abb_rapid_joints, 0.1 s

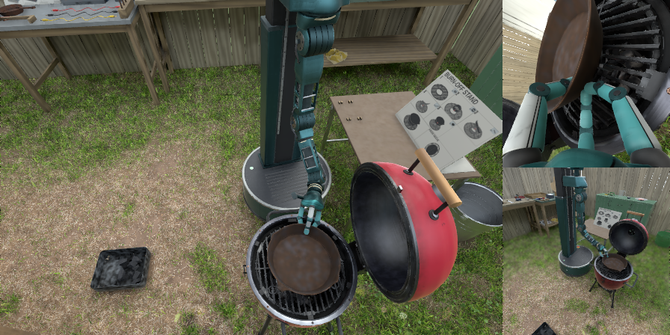R joints -4 -4 59 -138 -58 -35, 489 -108 494, 75 -47 -47, -41 23 -88, 7, tips 0 -23 153, 5 3 151, -6 3 150. Torso joints 427. Base. Camera 899 -422 1465, -62 14 -77, 25 97 -2
MoveAbsJ [-4.4,-3.9,59.0,-137.9,-57.9,-35.4], vmax, fine, tool0;
g_MoveTo 6.8;
Set_thumb [0.0,-23.1,152.9];
Set_index [4.8,2.7,150.8];
Set_middle [-5.6,3.3,150.0];
Set_torso [426.8];
Set_base [0.0,0.0,0.0];

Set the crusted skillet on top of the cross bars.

MoveAbsJ [-4.7,-3.7,58.0,-138.7,-60.3,-34.9], vmax, fine, tool0;
g_MoveTo 18.2;
Set_thumb [0.0,2.6,139.5];
Set_index [-22.0,-13.1,128.3];
Set_middle [20.6,-12.3,127.9];
Set_base [0.1,0.0,0.0];
